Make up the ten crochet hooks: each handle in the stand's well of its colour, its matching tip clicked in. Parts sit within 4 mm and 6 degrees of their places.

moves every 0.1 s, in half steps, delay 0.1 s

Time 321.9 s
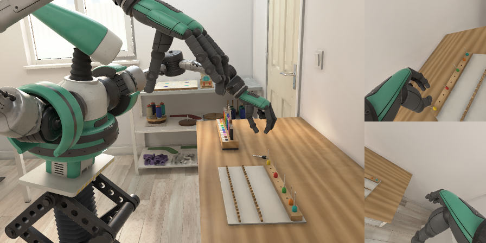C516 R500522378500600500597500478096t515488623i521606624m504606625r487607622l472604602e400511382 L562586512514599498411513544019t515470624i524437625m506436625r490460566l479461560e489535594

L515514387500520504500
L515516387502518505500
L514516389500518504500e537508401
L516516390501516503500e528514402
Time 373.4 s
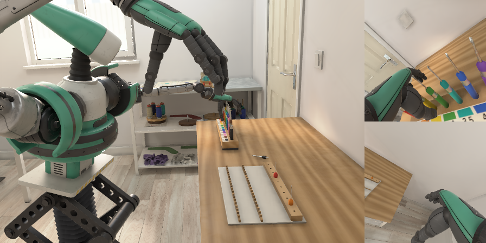C516 R499522377501600500597499478096t515488623i521606624m504606625r487607622l472604602e400511382 L554609644530595505406531486079t515500624i523407626m506406625r490460566l479461559e436571621

L497534512
L497534514
L497536514
L500518511
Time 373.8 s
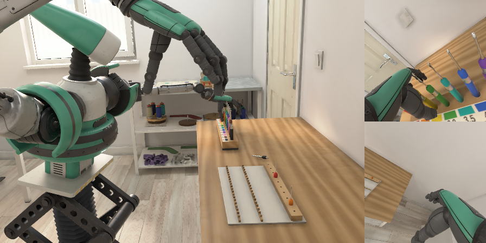C516 R499522377501600500597499478096t515488623i521606624m504606625r487607622l472604602e400511381 L554612646529596504406529485079t515500624i523407626m506406625r490460566l479461559e436570621

Ll500500501
hold
Ll500500502
hold
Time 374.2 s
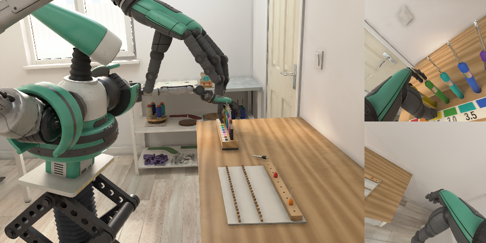C516 R499522378501600500597499478096t515488623i521606624m504606625r487607622l472604602e400511382 L554613647530595505406530486079t515500624i523407626m506406625r490460566l479461559e436570621

hold
hold
Lr500501499
Ll501500502
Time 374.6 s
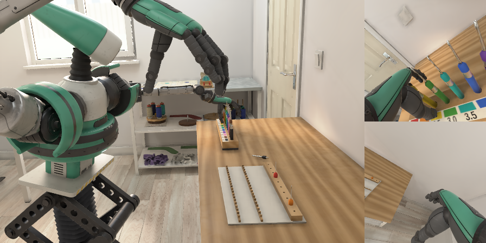C516 R499522378501600500597499478096t515488623i521606624m504606625r487607622l472604602e400511382 L554613647530595505406530486079t515500624i523407626m506406625r490459566l479461559e436570621

L497508501
L498506499
L498502499l500500502
L499500497
hold
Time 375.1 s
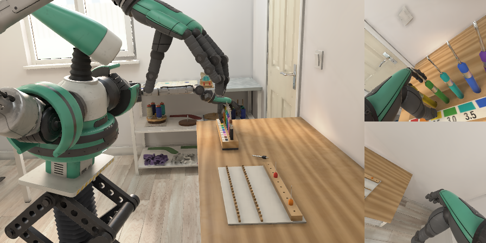C516 R500522378500600500597500478096t515488623i521606624m504606625r487607622l472604602e400511382 L554613647530595505406530485079t515500624i523407626m506406625r490460566l479461560e435570621

hold
hold
Lr500499500
hold
hold
Lr499500500l501500500
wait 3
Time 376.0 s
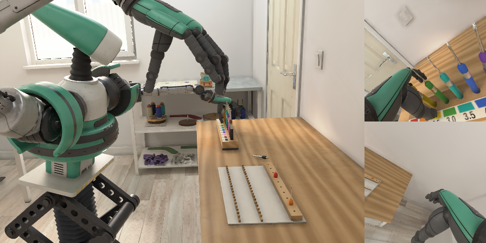C516 R500522378500600500597499478096t515488623i521606624m504606625r487607622l472604602e400511382 L554613646530595504406530485079t515500624i523407626m506406625r489460566l479461560e435570621

hold
hold
Ll500500499
Lr501500500
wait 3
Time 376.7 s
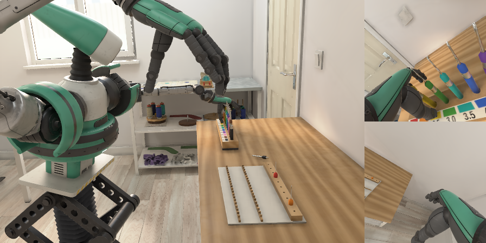C516 R500522378500600500597500478096t515488623i521606624m504606625r487607622l472604602e400511382 L554613646530595504406530485079t515500624i523407626m506406625r490460566l479461559e435570621

hold
Lr500500501
Ll501500501
hold
hold
Lr499500500
hold
hold
hold
Lr500500499
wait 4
Ll500499501
hold
hold
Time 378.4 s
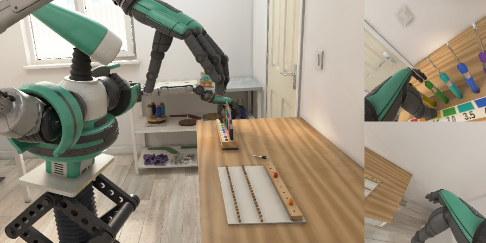C516 R500522378500600500597499478096t515488623i521606624m504606625r487607622l472604602e400511382 L554613646530595504406530485079t515500624i523407626m506406625r490460566l479461560e435570621

hold
hold
Ll500501500
Lr501500500
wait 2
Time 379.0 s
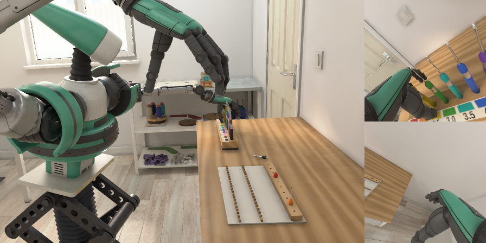C516 R500522378500600500597499478096t515488623i521606624m504606625r487607622l472604602e400511382 L554613646530595504406530485079t515500624i523407626m506406625r490460566l479461560e435570621

hold
hold
Lr499500500
hold
Ll501500501
hold
hold
hold
Lr500499500
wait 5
Lr500501500
hold
hold
Ll499500500
hold
L500500500
L500498500l501500500
L500496500
L500494500
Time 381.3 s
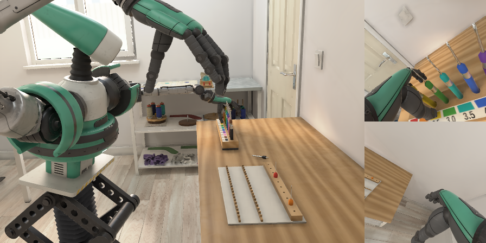C516 R500522378500600500597500478096t515488623i521606624m504606625r487607622l472604602e400511382 L554613646530595504406530485079t515500624i523407626m506406625r490460566l478461560e435570621

hold
hold
L500498500
hold
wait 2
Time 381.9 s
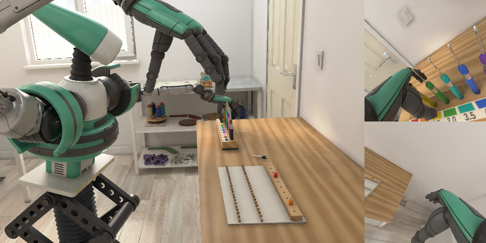C516 R500522378500600500597500478096t515488623i521606624m504606625r487607622l472604602e400511382 L554612646530595504406530485079t515500624i523407626m506406625r490460566l479461560e435570621

L501496498501500496500
L501494496502500490500
L501494496501500486500
L501494496502500484500
L501494496502500484500
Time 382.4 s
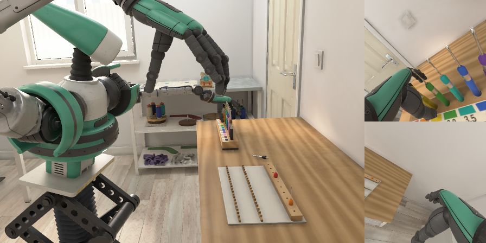C516 R500522378500600500597500478096t515488623i521606624m504606625r487607622l472604602e400511382 L554611646534594505407535485079t515500624i523407626m506406625r490460566l479461560e433571621

L501494496501500487500
hold
L500498500501500498500
hold
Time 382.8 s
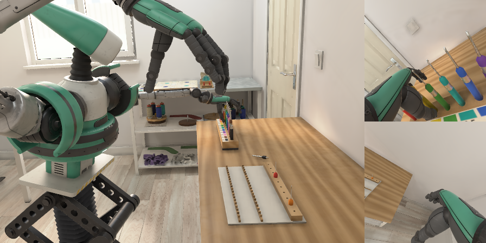C516 R500522378500600500597500478096t515488623i521606624m504606625r487607622l472604602e400511382 L555610645544590506411544486079t515501624i523407626m506406625r490460566l479461560e431573620

L500500500
hold
hold
L500500500500500506500
L500500500499500514500
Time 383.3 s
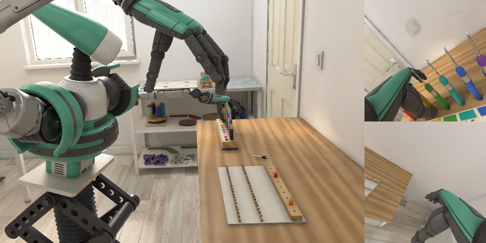C516 R500522378500600500597500478096t515488623i521606624m504606625r487607622l472604602e400511382 L555610645543590506411544486079t515501624i523407626m506406625r490460566l479461560e431574620

L498498499497500523500
L498498499496500526500
L498500499495500528500
L498500499495500528500
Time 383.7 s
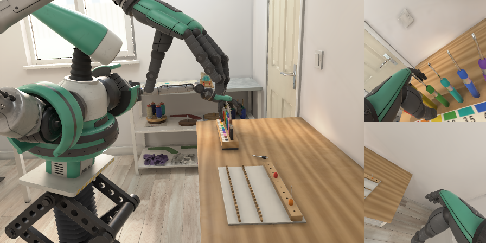C516 R500522378500600500597500478096t515488623i521606624m504606625r487607622l472604602e400511382 L554610645528596504405528485079t515501624i523407626m506406625r490460566l479461560e435569621

L498500499495500528500
L498502499496500526500
L498502499497500518500
hold
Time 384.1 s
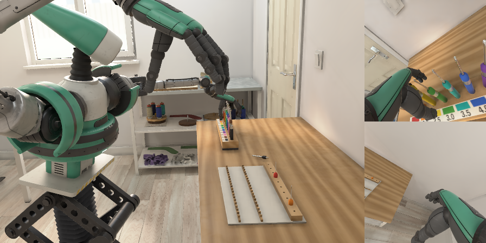C516 R500522378500600500597500478096t515488623i521606624m504606625r487607622l472604602e400511382 L553611645509600500402509485079t515501624i523407626m506406625r490460566l479461560e443563622

hold
hold
hold
hold
L503500499501508492500
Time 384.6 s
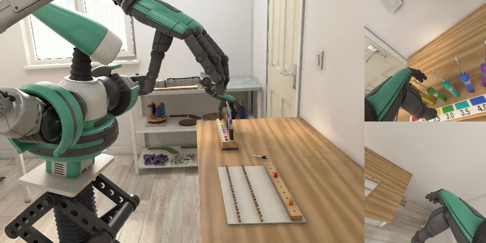C516 R500522378500600500597500478096t515488623i521606624m504606625r487607622l472604602e400511382 L553611645508600500401508485079t515501624i523407626m506406625r490460566l479461560e444561622

L505500498500516483500
L505502498500518478500
L505502498498518478500
L505502498498518478500
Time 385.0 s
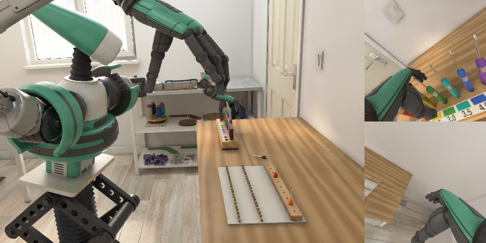C516 R500522378500600500597500478096t515488623i521606624m504606625r487607622l472604602e400511382 L554611644517598499402517494079t515501624i523407626m506406625r490460566l479461560e442564622

L505502498499518480500
L507504499499516487500
L509506499499514493500e512498498
L507502499497516497500e519484501
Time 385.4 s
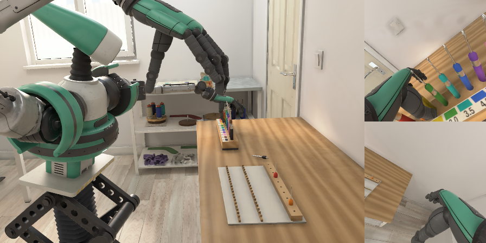C516 R500522378500600500597499478096t515488623i521606624m504606625r487607622l472604602e400511382 L556612644531595495405531507079t515501624i523407626m506406625r490460566l479461560e440568621

L503502497498524499500
L501498496498530499500e535474499
L501496496496528499500t500497501
L503496499498504499500
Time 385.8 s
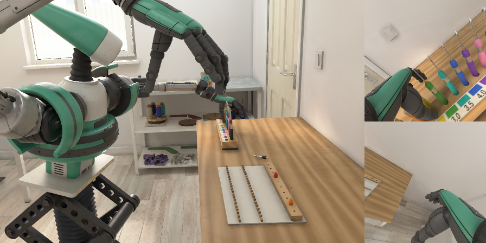C516 R500521378501600500597499478096t515488623i521606624m504606625r487607622l472604602e400512382 L557612643530595488408532523081t516503624i523407626m506406625r490460566l479461560e446564621

L505494504502478501500t498495501e477498504
L504494506504464501500
L505492504504468500500t498494500
L504490500501492498500t498494500
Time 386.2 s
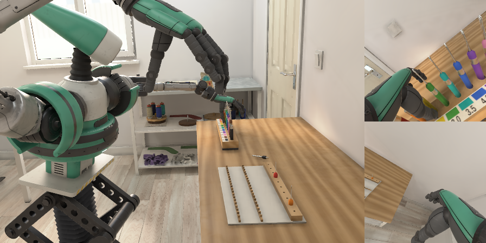C516 R500521378500600500597499478096t515488623i521606624m504606625r487607622l472604602e400511382 L557612644531595493406531509081t516503624i523407626m506406625r490460566l479461560e444562622

L502490494498520499500t498493500
L503492493498534499500e536482497
L503492493498532499500t499492501e540470497
L504492495498520499500e530482495
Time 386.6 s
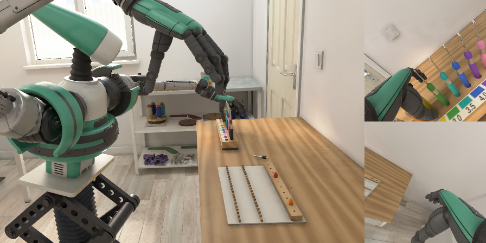C516 R500522378500600500597499478096t515488623i521606624m504606625r487607622l472604602e400511382 L557611643531595489407532519081t515503624i523407626m506406625r490460566l479461560e445561621

L503492497e513490499
Lt497491501e506496500
Lt496490501
hold
